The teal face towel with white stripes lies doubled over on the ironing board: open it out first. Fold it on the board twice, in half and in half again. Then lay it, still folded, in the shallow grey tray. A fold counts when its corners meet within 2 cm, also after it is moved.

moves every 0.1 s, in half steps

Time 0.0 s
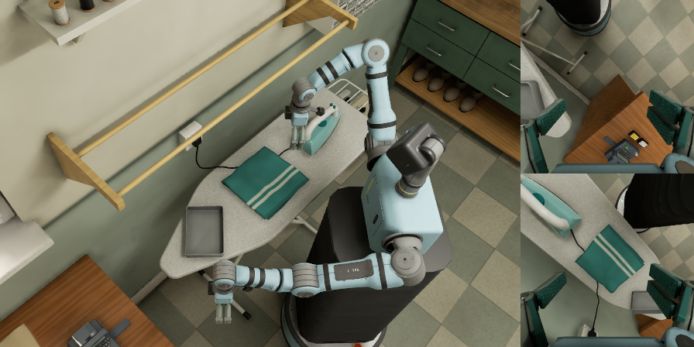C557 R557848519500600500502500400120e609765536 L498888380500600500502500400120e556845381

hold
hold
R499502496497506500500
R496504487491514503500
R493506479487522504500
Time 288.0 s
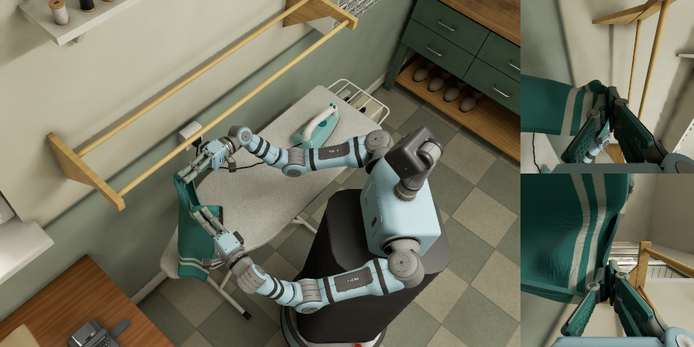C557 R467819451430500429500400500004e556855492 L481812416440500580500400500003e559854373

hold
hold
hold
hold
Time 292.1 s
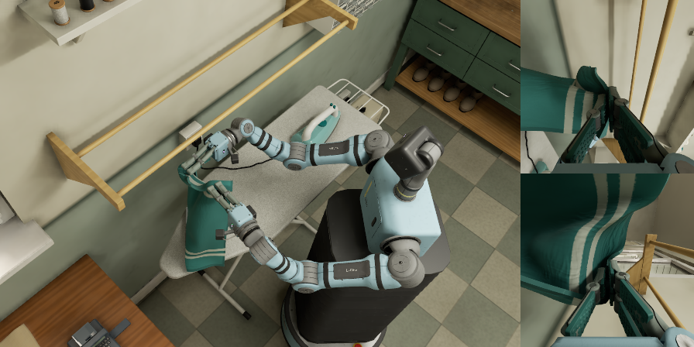C557 R469825463429504429498400497004e559858501 L490810437442502582499400502003e560857390

R508504517 L484496529500504500500
R507504516501498499500 L485500531500506500500
R508504514501498499500 L485504534500506500500
R508504514 L485506536499508499500
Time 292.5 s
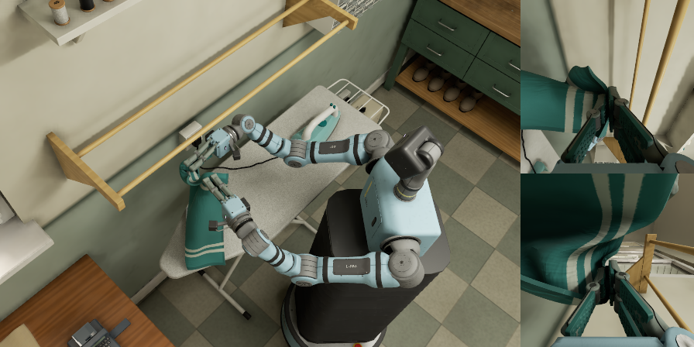C557 R471825467431504428497400496004e560858504 L487810443446502584499400502003e559853393

R508504517500496500500 L486506535499506499500
R508504517 L486506535499506499500
R508504514501498499500 L488506534500506500500
R505502509 L492504521500504500500
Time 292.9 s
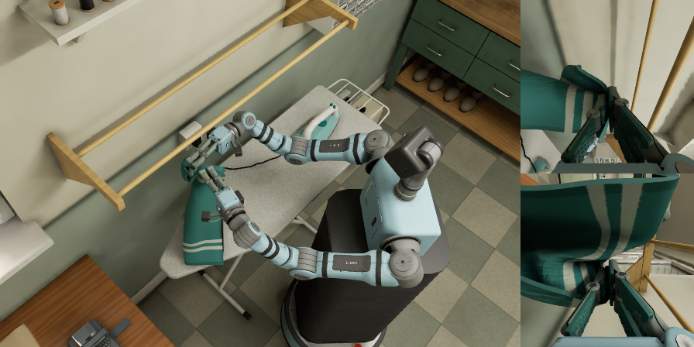C557 R473827470432505427497400496004e561858507 L484811451450503587498400503003e558849396

hold
hold
hold
R501500499
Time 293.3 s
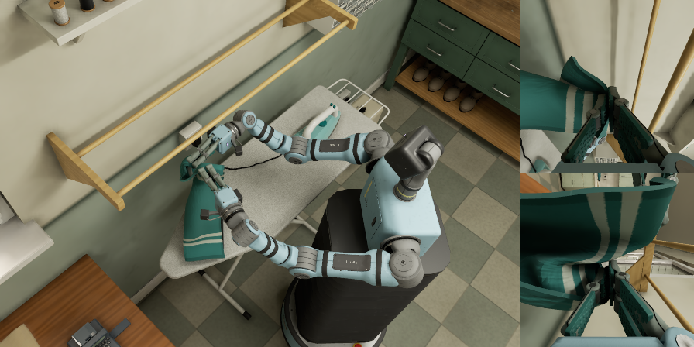C557 R473826470432505427497400496004e561858508 L483812451451504587498400503003e558848397

L500500500
L499502499
R501500499
hold
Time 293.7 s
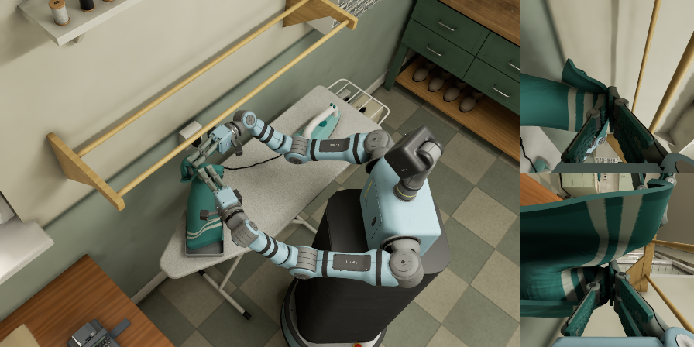C557 R473827470432505427497400496004e561858508 L483812451451504587498400503003e558848397

hold
hold
hold
R500500500
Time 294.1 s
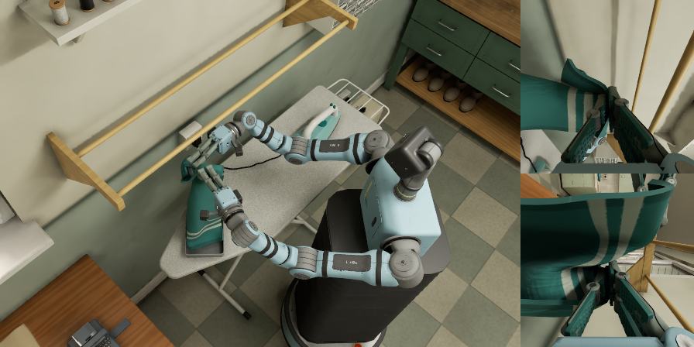C557 R473827470432505427497400496004e561858508 L483812451451504587498400503003e558848397

hold
hold
hold
hold
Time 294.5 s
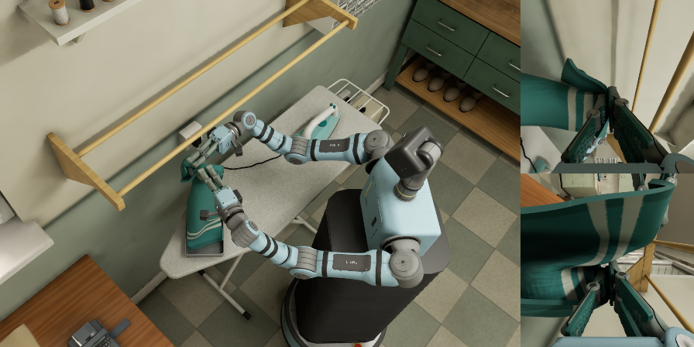C557 R473827470432505427497400496004e561858508 L483812451451504587498400503003e558848397

hold
hold
hold
hold
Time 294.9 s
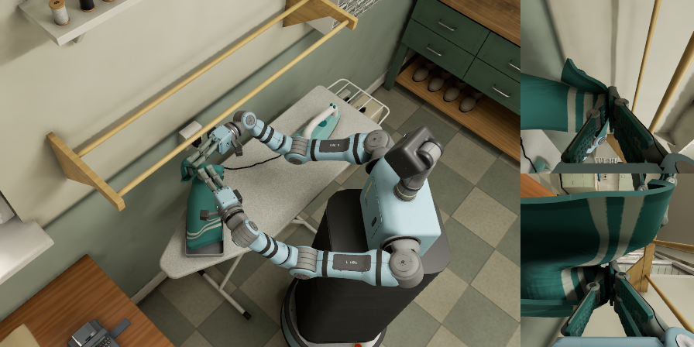C557 R473827470432505427497400496004e561858508 L483812451451504587498400503003e558848397

hold
hold
hold
hold
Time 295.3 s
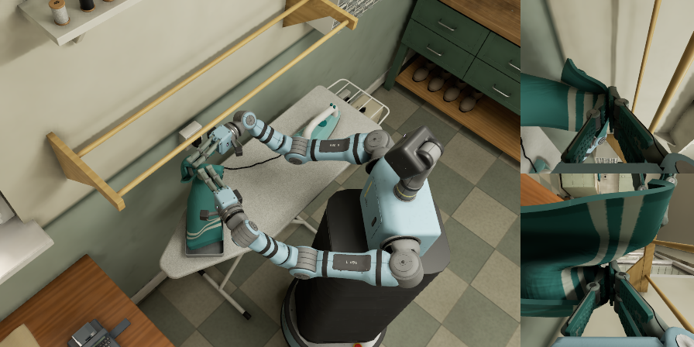C557 R473827470432505427497400496004e561858508 L483812451451504587498400503003e558848397

hold
hold
hold
hold
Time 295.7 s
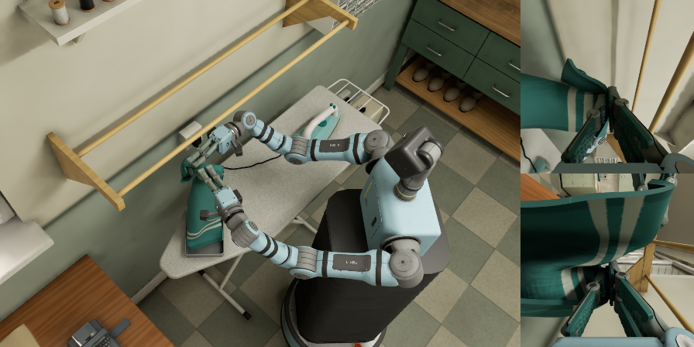C557 R473827470432505427497400496004e561858508 L483812451451504587498400503003e558848397

hold
hold
hold
hold
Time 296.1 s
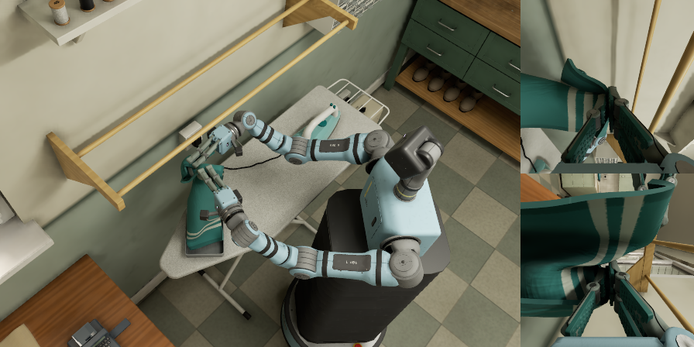C557 R473827470432505427497400496004e561858508 L483812451451504587498400503003e558848397

hold
hold
R502480490497498503500 L497488491
R502462482493498504500 L492478483501498501500
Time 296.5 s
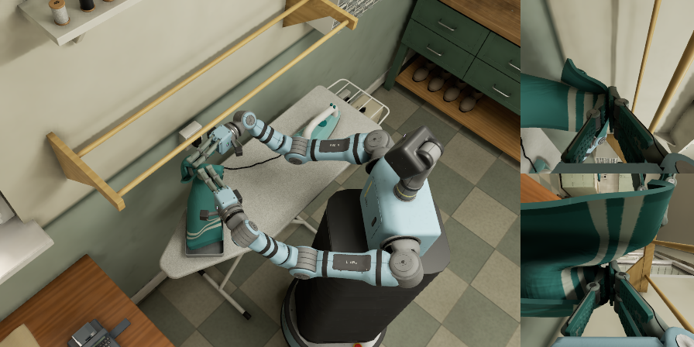C557 R473827470432505427497400496004e561858507 L483812451451504587498400503003e557848396

R502454479493500504500 L488474476
R502454479494500506500 L488476476504496502500
R502454476493500507500 L489476477504496502500
R501454477493500507500 L488474478504496502500
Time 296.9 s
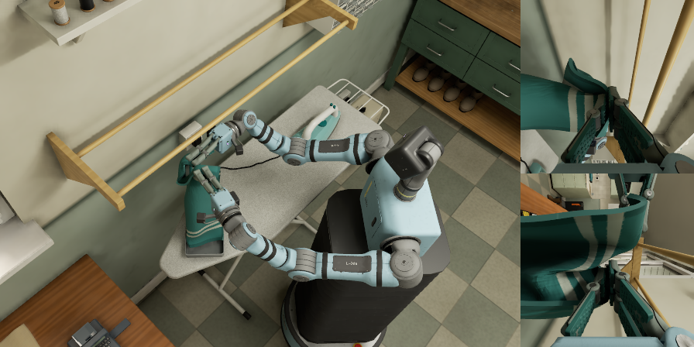C557 R473816465433498426501400501004e558855504 L480806446449502586499400501003e556844393

R502454482491500505500 L489476480503496503500
R502454479493500504500 L489474480503496503500
R503454477493500507500 L489474477504496502500
R502456476493500507500 L489476477
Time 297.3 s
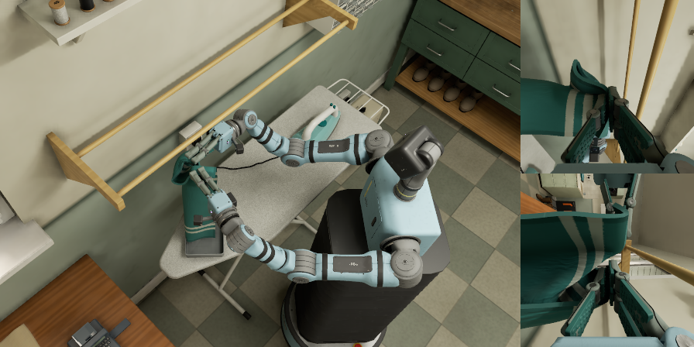C557 R473808461433493426504400506004e556852500 L478802442447500585500400500003e554840390

R501470472 L492484472501496501500
R497484467 L494490464501496501500
R497494465499498501500 L495496463
R497494465 L495496463501498501500
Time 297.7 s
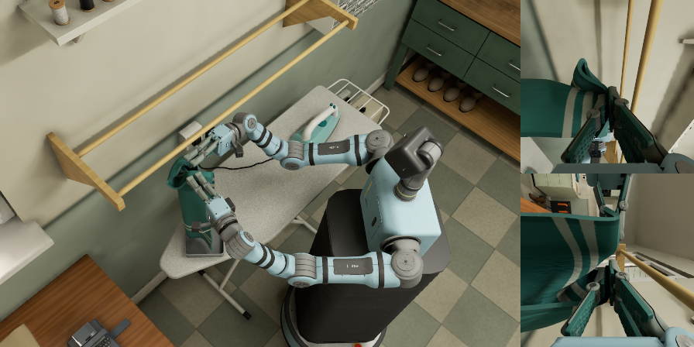C557 R473803454433489426507401509004e555850495 L476799435445498584501400499003e554838386

R497494465497500503500 L495496463501498501500
R497494465 L495496463501496501500
R497494465 L495498466
R498494463499498501500 L497498465501498501500
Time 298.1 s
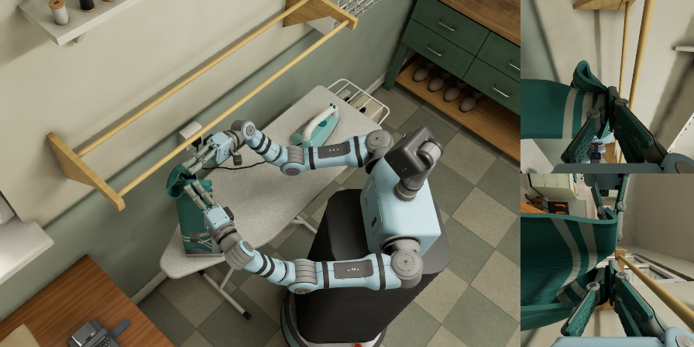C557 R471802447433488426508401510004e554849490 L475798428444498583501400498003e554838381

R497496465 L495498463501498501500
R497498465 L495498463
R497498465 L495500466501498501500
R498498466499500501500 L494500464501496501500
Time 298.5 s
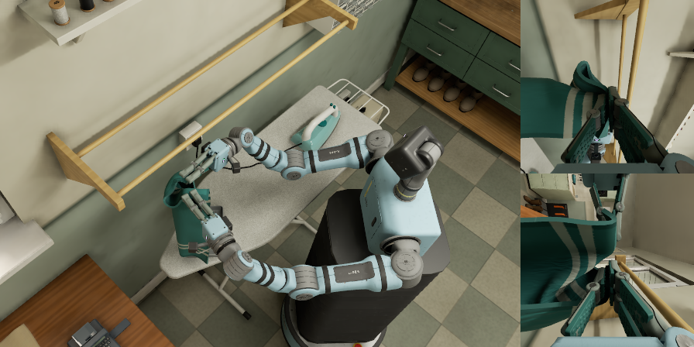C557 R470801439434487426508401511004e554848484 L474798420443497582502400498003e554837376

R497498467500498500500 L494502464
R495500466 L495502463
R495502466 L495502466
R495504466503498500500 L494502464
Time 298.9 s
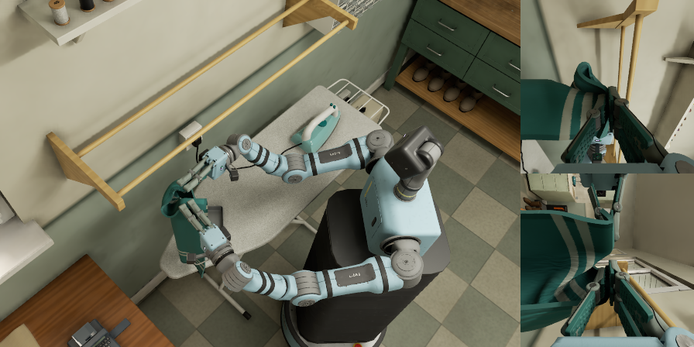C557 R469801432435487425508401511004e554846479 L473799413442497581502400497003e554836372

R497504465 L494504464500498500500
R497504465501498499500 L494504464
R495504466501498499500 L494506464
R494504467 L494504464
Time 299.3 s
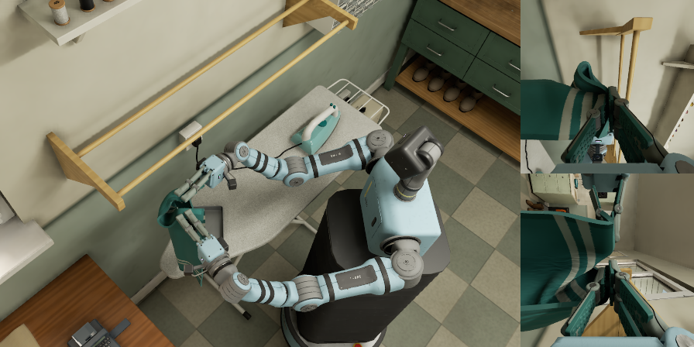C557 R468802425436488424507401509004e554844475 L471800405441497581502400497003e555834367

R495504466501498499500 L495504466
R495504469 L495504469500498500500
R498504480 L496504479
hold
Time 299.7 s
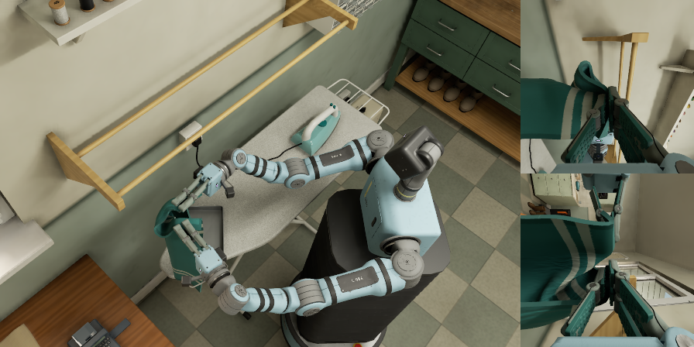C557 R467803418437489423507401509004e554841472 L470801399441497581502400497003e555832364

R501500501
hold
R501498501
hold
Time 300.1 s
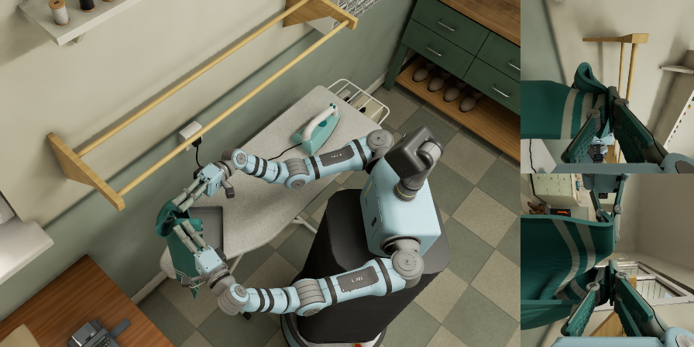C557 R467803419437489423507401509004e554841472 L470801399441497581502400498003e555832364

hold
R500496500
hold
R501498501
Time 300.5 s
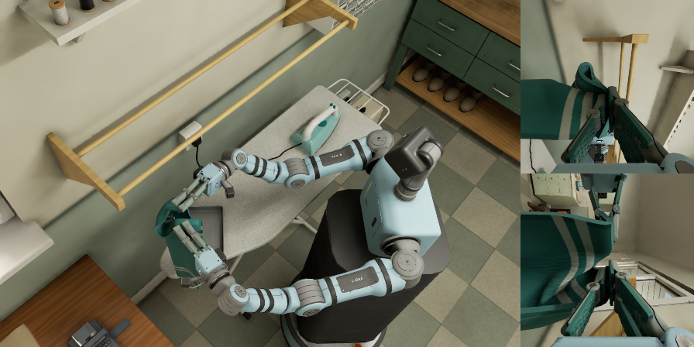C557 R467803418437489423507401509004e554841472 L470801399441497581502400498003e555832364

hold
hold
hold
hold
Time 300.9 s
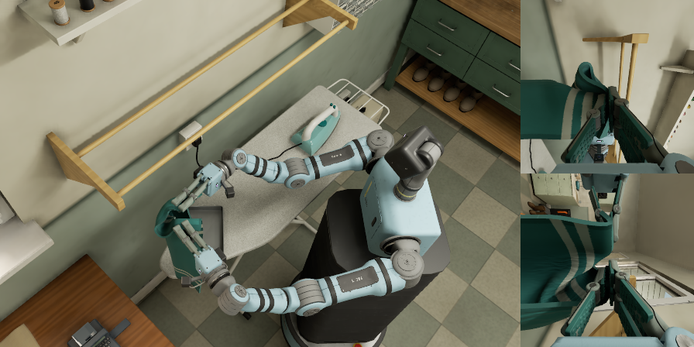C557 R467803419437489423507401509004e554841472 L470801399441497581502400498003e555832364

hold
hold
hold
hold
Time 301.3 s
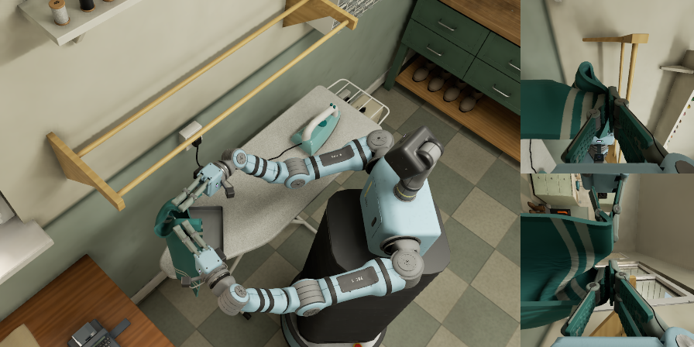C557 R467803419437489423507401509004e554841472 L470801399441497581502400498003e555832364

hold
hold
hold
hold
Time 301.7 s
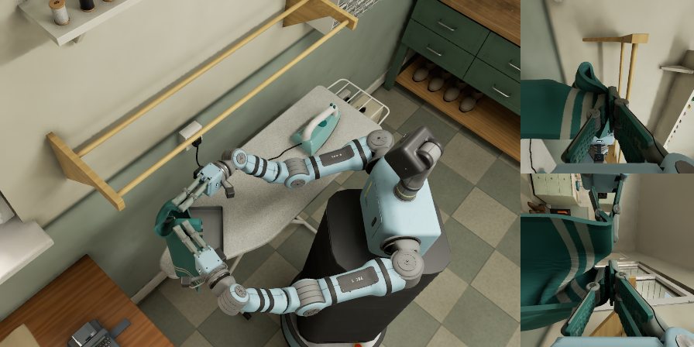C557 R467803419437489423507401509004e554841472 L470801399441497581502400498003e555832364

hold
hold
hold
hold
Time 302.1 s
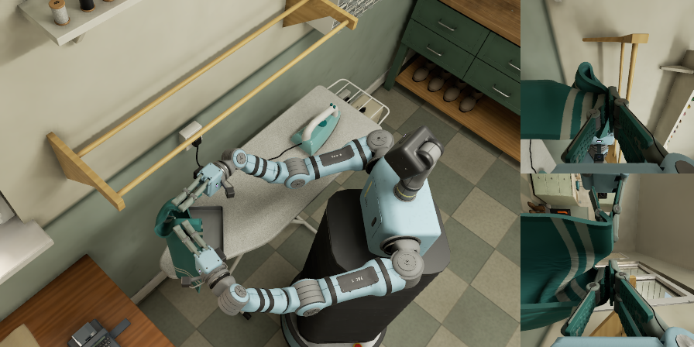C557 R467803419437489423507401509004e554841472 L470801399441497581502400498003e555832364

hold
hold
hold
hold
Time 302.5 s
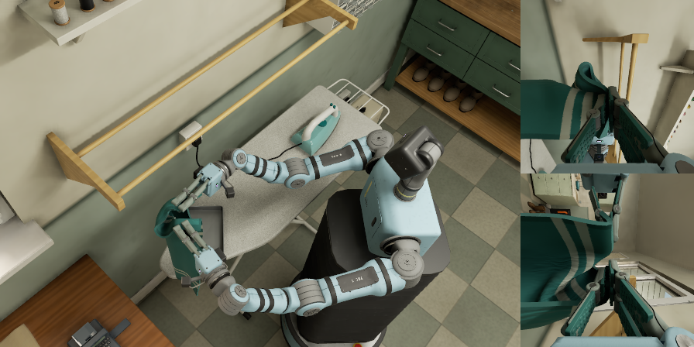C557 R467803419437489423507401509004e554841472 L470801399441497581502400498003e555832364

hold
hold
hold
hold
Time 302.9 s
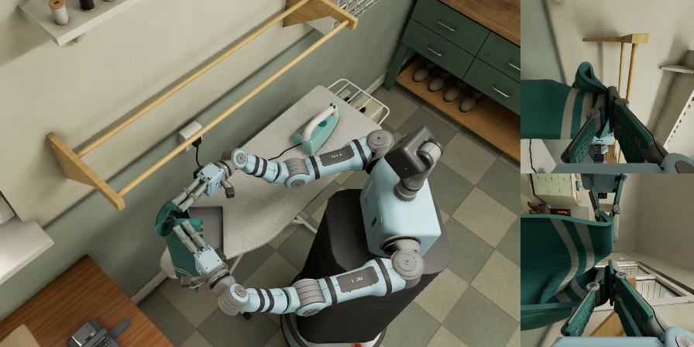C557 R467803419437489423507401509004e554841472 L470801399441497581502400498003e555832364

hold
hold
hold
hold
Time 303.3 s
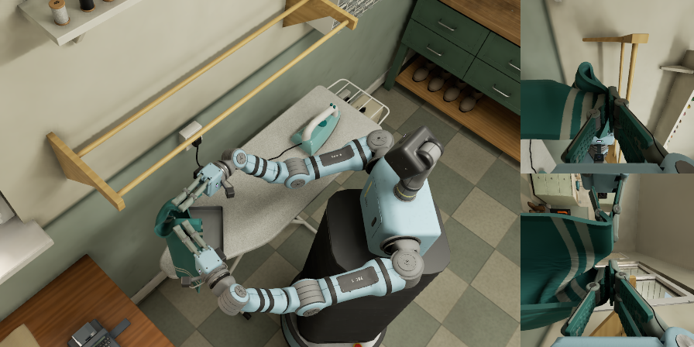C557 R467803419437489423507401509004e554841472 L470801399441497581502400498003e555832364

hold
hold
hold
hold
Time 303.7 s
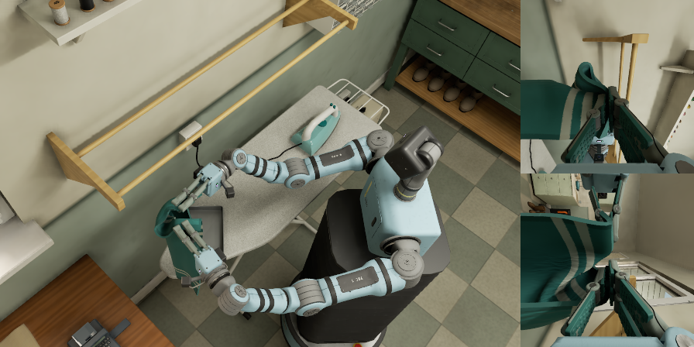C557 R467803419437489423507401509004e554841472 L470801399441497581502400498003e555832364

hold
hold
hold
hold
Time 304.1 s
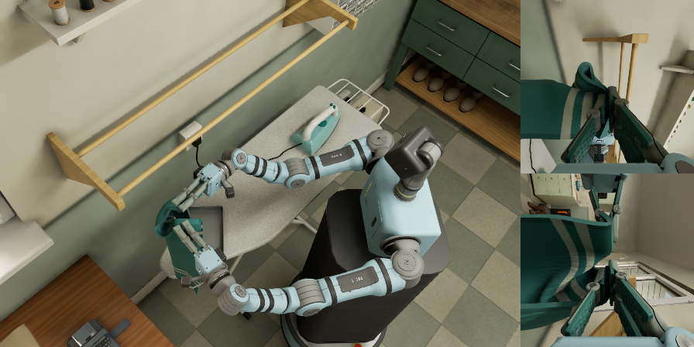C557 R467803419437489423507401509004e554841472 L470801399441497581502400498003e555832364

hold
hold
hold
hold
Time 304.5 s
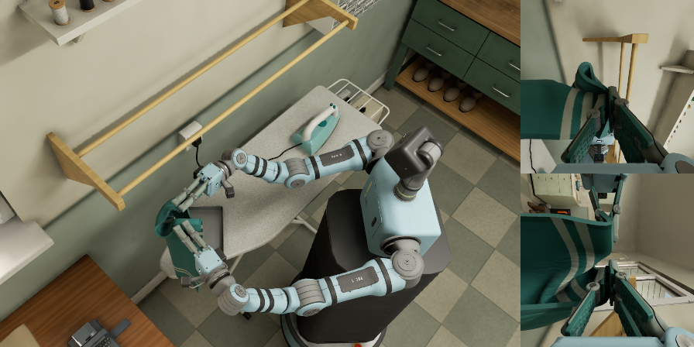C557 R467803419437489423507401509004e554841472 L470801399441497581502400498003e555832364

hold
hold
hold
hold
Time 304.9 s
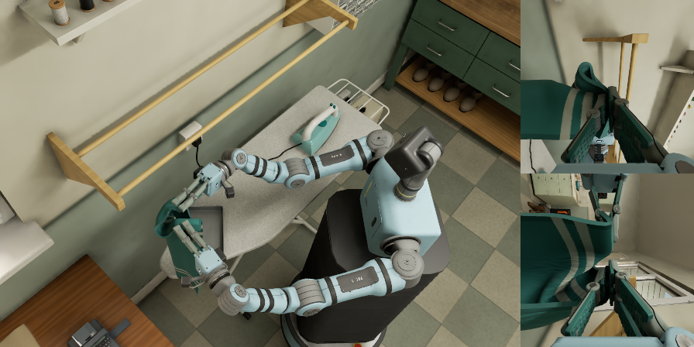C557 R467803419437489423507401509004e554841472 L470801399441497581502400498003e555832364

hold
hold
hold
R501516501501500499500 L501514501
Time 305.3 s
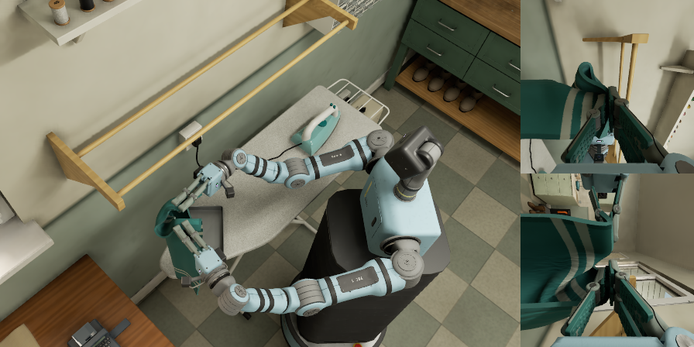C557 R467803419437489423507401508004e554841472 L470801399441497581502400498003e555832364

R500534503 L503530503
R501542504503500500500 L503540503
R501542504503500500500 L503540503
R500544503503500497500 L503538503
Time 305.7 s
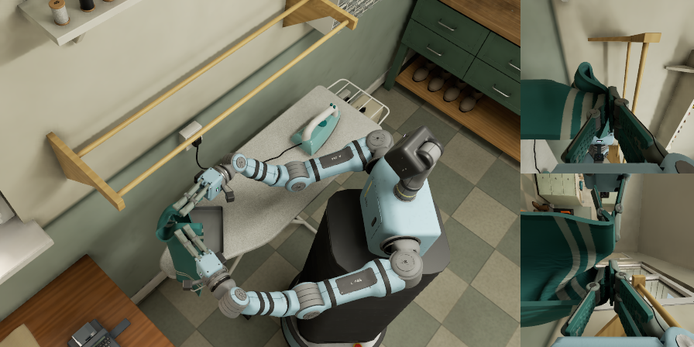C557 R467812419437491423506400507004e555846472 L470809399441497580502400498003e556839364

R500544503 L503538503
R501542504501500499500 L503538503499500499500
R501538507501500499500 L503538506
R501526521503502497500 L502524514
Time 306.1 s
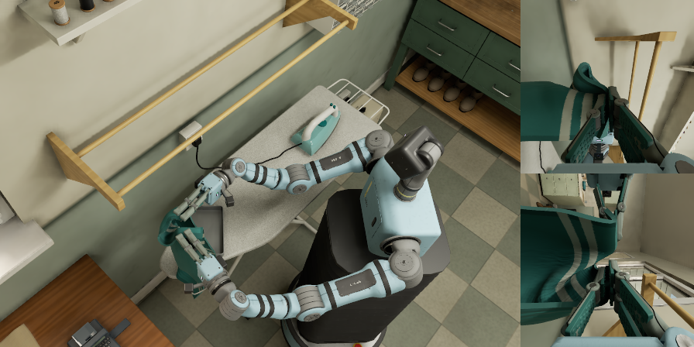C557 R467820420436493423504400506004e557851473 L471817400440498580501400498003e558844364

R501516535 L504510524
R502508545503502497500 L505502531499500499500
R500508547503502497500 L506502533
R500508547503504497500 L506502530
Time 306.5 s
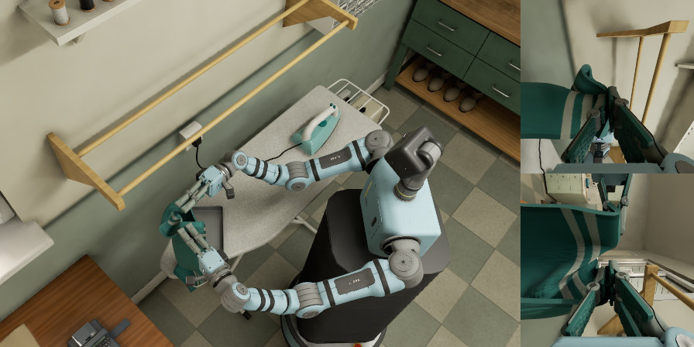C557 R467822430435496424503400503004e557854477 L471818406440499580500400499003e558847367

R499508545 L506500527500502500500
R500506544503504500500 L514496523
R500506544504504499500 L522494520500500500500
R500506544 L528490520
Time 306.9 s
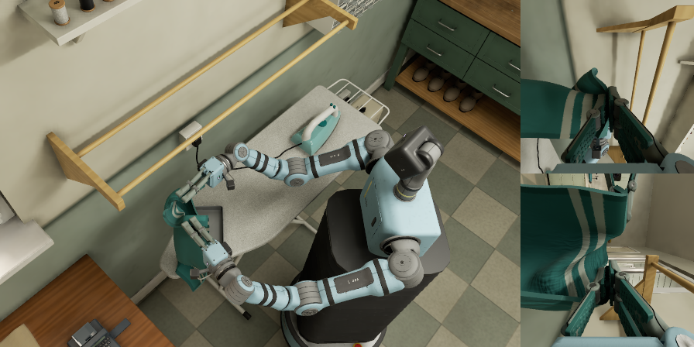C557 R467824439433498426502400501004e557856483 L474817411440500580500400499003e558851370

R503504544501502499500 L528488520500500500500
R502506545501504499500 L526488519500500500500
R500506544501504499500 L526490519
R500506544501504499500 L526490519
